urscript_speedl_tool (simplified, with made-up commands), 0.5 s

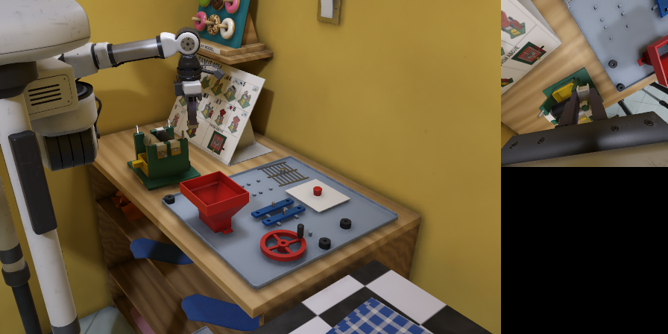R -167 497 1275, 0 100 1, 26 0 -97, 20. Base. Camera 693, 0 46 89, 100 -1 0

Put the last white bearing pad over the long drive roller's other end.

speedl(in_tool([-0.173, -0.165, 0.025, 0.00, -0.01, -0.39]), a=5)
rq_move(255)
set_base([0.000, 0.000, 0.000])
